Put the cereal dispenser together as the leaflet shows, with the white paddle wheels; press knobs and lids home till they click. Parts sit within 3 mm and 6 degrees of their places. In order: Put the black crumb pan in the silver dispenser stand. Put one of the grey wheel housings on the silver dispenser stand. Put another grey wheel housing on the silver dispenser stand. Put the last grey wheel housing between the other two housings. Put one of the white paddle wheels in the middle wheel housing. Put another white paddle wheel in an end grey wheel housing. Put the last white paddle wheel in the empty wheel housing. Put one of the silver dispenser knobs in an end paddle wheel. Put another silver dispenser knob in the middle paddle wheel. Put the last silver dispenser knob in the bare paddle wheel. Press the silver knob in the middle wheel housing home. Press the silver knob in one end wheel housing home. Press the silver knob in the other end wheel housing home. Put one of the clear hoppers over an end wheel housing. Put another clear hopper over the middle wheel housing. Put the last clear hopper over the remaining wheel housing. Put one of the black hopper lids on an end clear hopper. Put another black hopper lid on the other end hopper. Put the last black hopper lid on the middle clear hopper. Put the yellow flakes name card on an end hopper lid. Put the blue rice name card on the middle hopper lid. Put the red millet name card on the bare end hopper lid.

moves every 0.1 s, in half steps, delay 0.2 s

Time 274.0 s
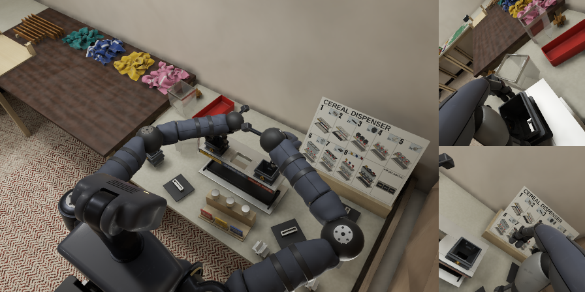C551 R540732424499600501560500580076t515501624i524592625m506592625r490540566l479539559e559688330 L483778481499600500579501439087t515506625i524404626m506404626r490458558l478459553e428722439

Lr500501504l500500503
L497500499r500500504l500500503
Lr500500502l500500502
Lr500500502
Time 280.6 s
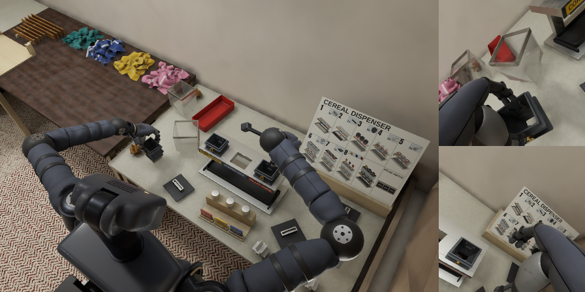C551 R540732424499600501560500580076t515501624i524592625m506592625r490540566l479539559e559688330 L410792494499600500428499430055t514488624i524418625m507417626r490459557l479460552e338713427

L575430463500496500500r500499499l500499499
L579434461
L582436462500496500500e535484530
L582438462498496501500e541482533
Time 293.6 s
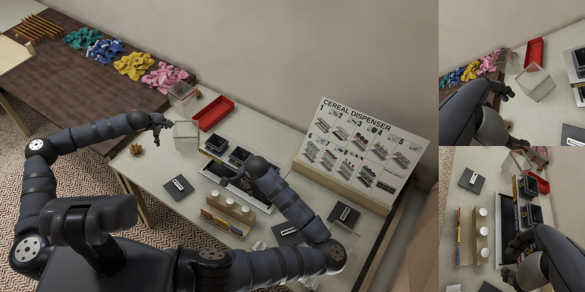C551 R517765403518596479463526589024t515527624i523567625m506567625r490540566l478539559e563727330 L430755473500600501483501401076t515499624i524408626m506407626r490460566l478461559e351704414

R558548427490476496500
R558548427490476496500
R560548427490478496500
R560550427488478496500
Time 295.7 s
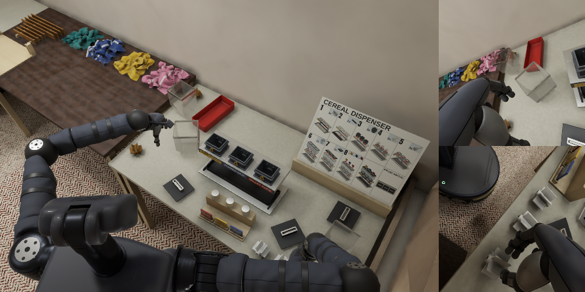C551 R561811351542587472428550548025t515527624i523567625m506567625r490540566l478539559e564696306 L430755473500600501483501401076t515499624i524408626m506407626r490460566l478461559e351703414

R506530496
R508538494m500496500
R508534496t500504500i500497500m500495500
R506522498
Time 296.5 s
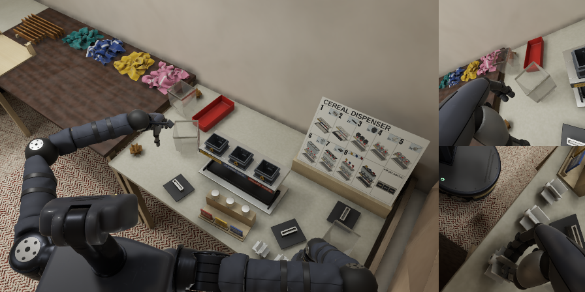C551 R563819350542587472428550548007t515536624i523560625m506556625r490540566l478539559e565702308 L430755473500600501483501401076t515499624i524408626m506407626r490460566l478461559e351703414

Rt500504500i500497500m500495500
Rt500504500i500496500
Rt500499500m500500499
hold
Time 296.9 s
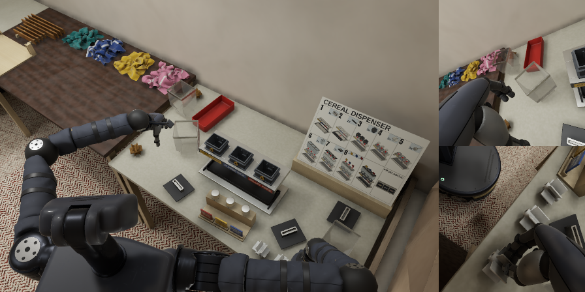C551 R563820350542587472428550549001t515538625i523557625m507553626r490540566l478539559e565702308 L430755473500600501483501401076t515499624i524408626m506407626r490460566l478461559e351703414

Rt500507497m499495498r500500499l501500500
Rt501514495i499496498m499492497r500500497l501500498
Rt502519493i499494497m499490496
R498496500t501517494i499493497r500500497l501500497
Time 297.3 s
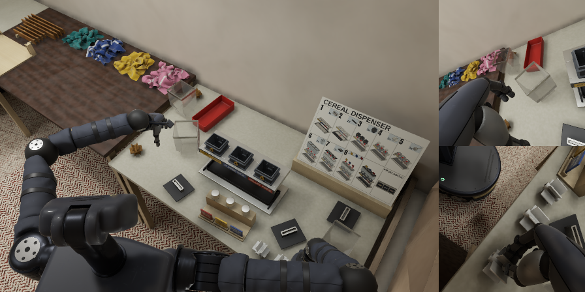C551 R563819350542587472428550549000t515539624i523555625m506551625r490540564l479539558e565702308 L430755473500600501483501401076t515499624i524408626m506407626r490460566l478461559e351703414

R498480500r500500497
R500460502l501500498
R496444512502500502500r500500497l500500498
R487436528506502504500
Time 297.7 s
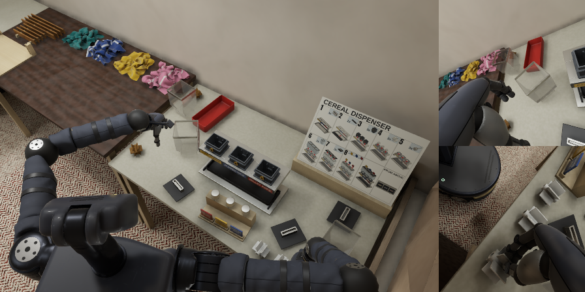C551 R563814350542587472428550549000t516540624i524555625m506552625r490540561l479539555e564698307 L430755473500600501483501401076t515499624i524408626m506407626r490460566l478461559e351703414

R477436549508502506500r500501497l500500498
R466442569510504508500
R460446581512502508500r500501498l500501498
R456448583512502508500
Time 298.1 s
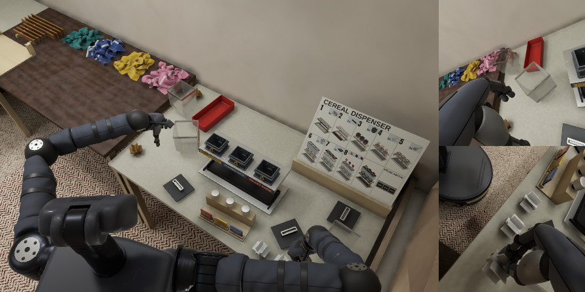C551 R557801362537590477427543553000t516540624i524555625m506552625r490541558l479540553e563693305 L430755473500600501483501401076t515499624i524408626m506407626r490460566l478461559e351703414

R454448583512500508500
R454448583512500508500m499490495r500501499l500501499
R454448583510500508500
R454448581510498506500
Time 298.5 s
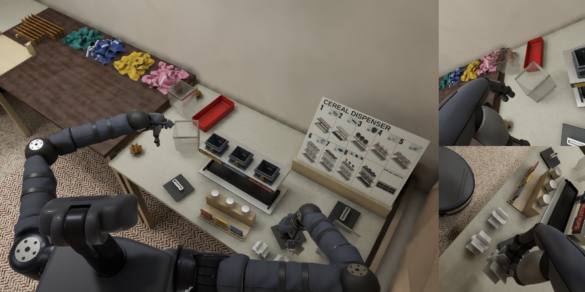C551 R547790381531594485425534557000t516540624i524555625m506551625r490542557l478541552e564699307 L430755473500600501483501401076t515499624i524408626m506407626r490460566l478461559e351703414

R452446581512498506500r499501499l500501499
R452446581512498508500
R452448581510498508500
R454448581510498506500
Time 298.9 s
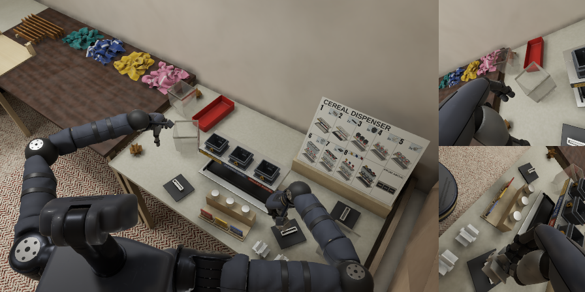C551 R536778398526596493422525558000t515540624i524555625m505551625r490542556l478542551e565712314 L430755473500600501483501401076t515499624i524408626m506407626r490460566l478461559e351703414

R454448583510496506500
R454450583510496506500
R454452585510496506500e476548589
R456454587510494504500e472534591
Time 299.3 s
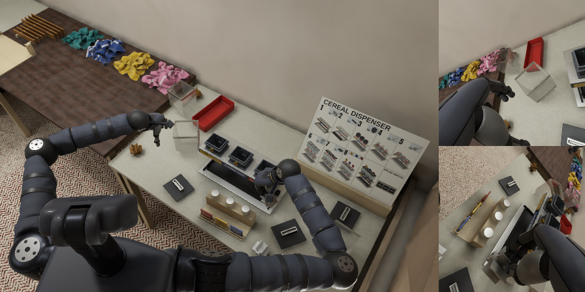C551 R526767417521598501420517557000t515540624i524555625m505551625r490542556l478542551e563727329 L430755473500600501483501401076t515499624i524408626m506407626r490460566l478461559e351703414

R458460589510494504500
R460466591510494504500
R462472595510494504500t500515494m500490494r500501500
R462478597510494504500
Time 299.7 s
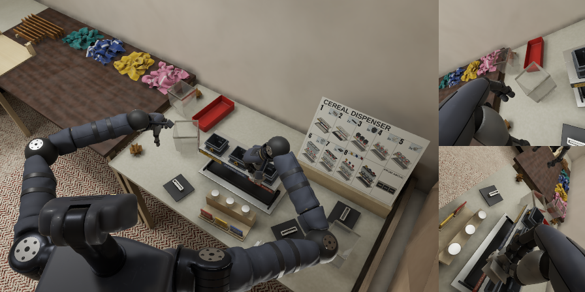C551 R517759436518598508417511554000t515540624i524555625m506551625r490543556l478542551e556734349 L430755473500600501483501401076t515499624i524408626m506407626r490460566l478461559e351703414

R464488595510492504500
R466498589510492502500
R472512569508492500500
R481528548506494498500
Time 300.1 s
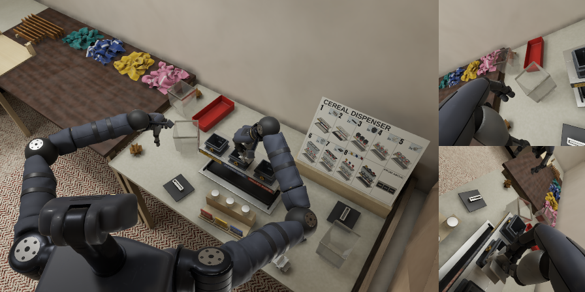C551 R510757455515598514414506551000t516540624i524555624m508551625r490543556l478542551e545735367 L430755473500600501483501401076t515499624i524408626m506407626r490460566l478461559e351703414

R491540524
R498542508
R500526500
R500510498
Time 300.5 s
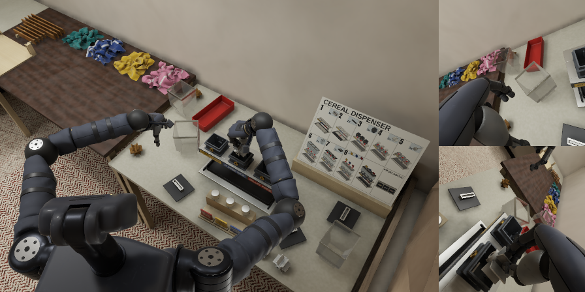C551 R508765461515597517413505548000t516540624i524555624m508551625r490543556l478542551e540738371 L430755473500600501483501401076t515499624i524408626m506407626r490460566l478461559e351703414

hold
hold
hold
R500500498504496500500
R500502498510490500500
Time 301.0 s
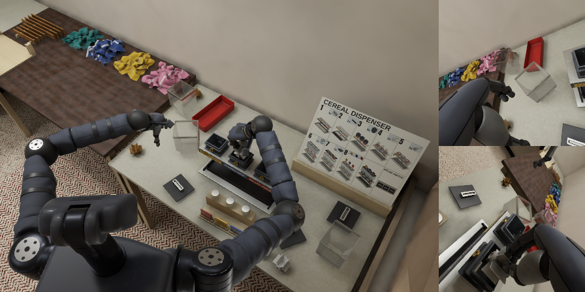C551 R508766461515597517413505548000t516540624i524555624m508551625r490543556l478542551e540738371 L430755473500600501483501401076t515499624i524408626m506407626r490460566l478461559e351703414

R500504498512488502500
R502506496510490502500
R502508498506494500500
R500510500
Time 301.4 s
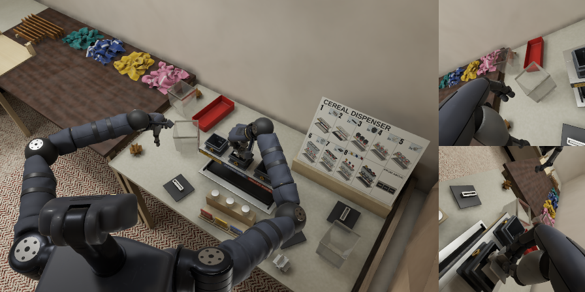C551 R508766461513596524410501543000t516540624i524555624m508551625r490543556l478542551e542740368 L430755473500600501483501401076t515499624i524408626m506407626r490460566l478461559e351703414

R498510500i498495498
R498510498
R496506496
R496504496
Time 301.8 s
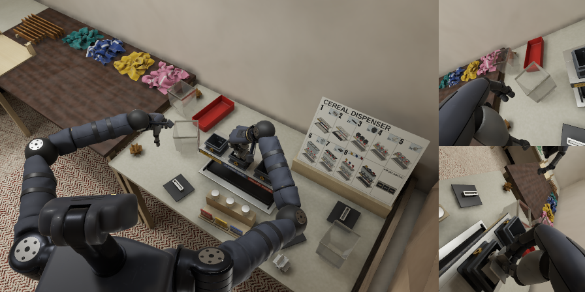C551 R508769461513596526409501541000t516540624i523555624m508551625r490543556l478542551e542741367 L430755473500600501483501401076t515499624i524408626m506407626r490460566l478461559e351703414

R498502496
R500504498
R500504500
R500506500498500502500
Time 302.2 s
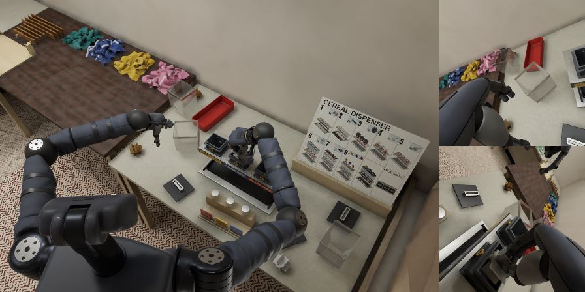C551 R507769460513596526409501541000t516540624i523555625m508551625r490543556l478542551e542742367 L430755473500600501483501401076t515499624i524408626m506407626r490460566l478461559e351703414

R502504502492500506500
R504504506486500510500
R504504508486500512500i500495498m497489493
R504504508488500510500
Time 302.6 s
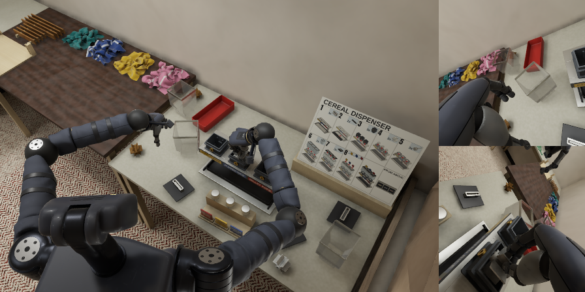C551 R508771461510597522409500541000t516540624i523555625m508551625r490543556l478542551e540741369 L430755473500600501483501401076t515499624i524408626m506407626r490460566l478461559e351703414

R504506502
R502508500
R500510500
R500512500
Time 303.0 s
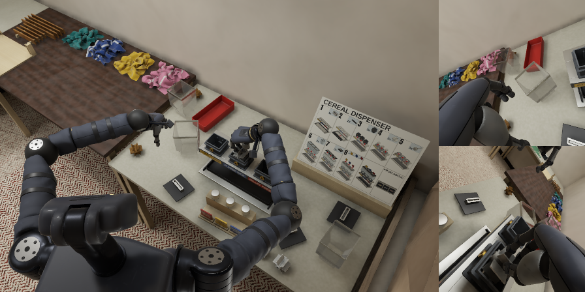C551 R508772462504599515409498541000t515540624i524556625m502549624r490543556l478542551e538741371 L430755473500600501483501401076t515499624i524408626m506407626r490460566l478461559e351703414

R500514500
R502518500
R502500502t499516494i499494498
hold
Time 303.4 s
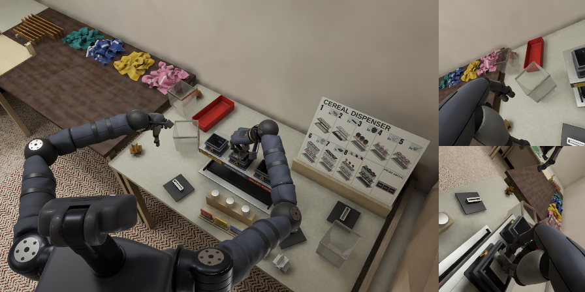C551 R508773461504599516409497541000t515540624i524555624m502549623r490543556l478542551e538742371 L429755472500600501483501401076t515499624i524408626m506407626r490460566l478461559e351703414

hold
hold
Rt498516494
hold
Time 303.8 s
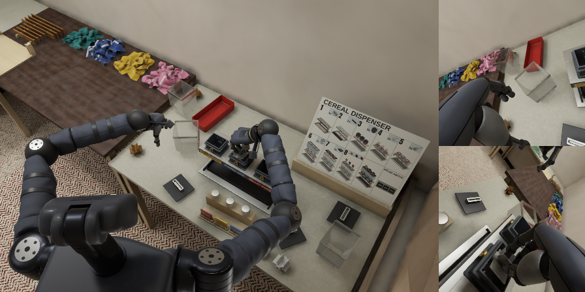C551 R508773462505599515409498541000t515539624i524555625m502549623r490543556l478542551e538741371 L430755473500600501483501401076t515499624i524408626m506407626r490460566l478461559e351703414

hold
R502496500
R502490500
hold
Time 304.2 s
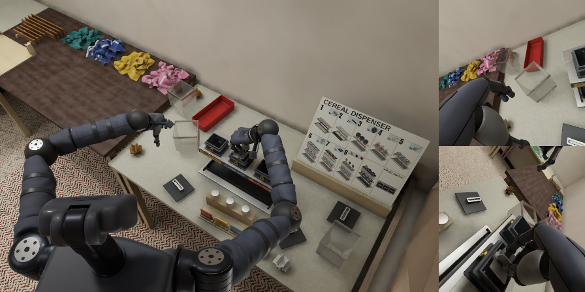C551 R508772462505599515409498541000t515539624i524555625m502549623r490543556l478542551e538741371 L430755473500600501483501401076t515499624i524408626m506407626r490460566l478461559e351703414

Rt497516494i498494498m503491495
hold
hold
Ri499493497m501492496
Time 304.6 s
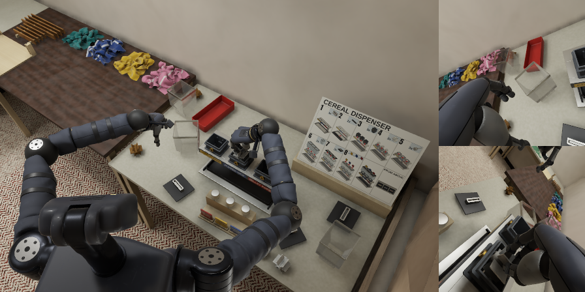C551 R508771462505599515409498541000t515539624i523555625m505550624r490543556l478542551e539741371 L430755473500600501483501401076t515499624i524408626m506407626r490460566l478461559e351703414

R500498500498498500500
R500498500496498498500
R498500502
R498500502496500498500
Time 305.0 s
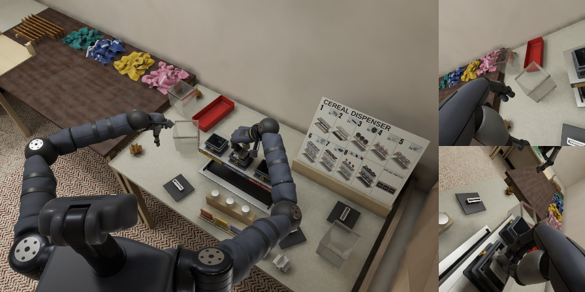C551 R508771462505599514409499541000t515539624i523555624m506550624r490543556l478542551e538740372 L430755473500600501483501401076t515499624i524408626m506407626r490460566l478461559e351703414

hold
R500500500498498498500
R500500500498498498500
R500498500496500498500
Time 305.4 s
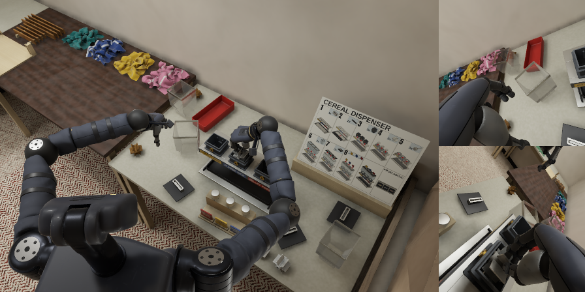C551 R508772462506599512408501540000t515539624i523555624m506550624r490543556l478542551e537739373 L430755473500600501483501401076t515499624i524408626m506407626r490460566l478461559e351703414

hold
R498500500498498498500
R498502500496498498500
Rt496516494i499494498m500492496
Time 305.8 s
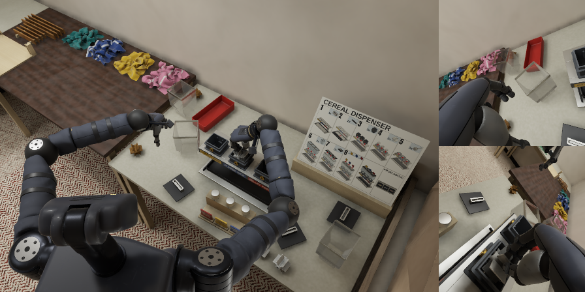C551 R508771462508599510408503539000t515539624i523555624m506550624r490543556l478542551e537739375 L430755473500600501483501401076t515499624i524408626m506407626r490460566l478461559e351703414

R500500500498500498500
R500500500498498498500
R500498500496498498500
R500500500m499493497
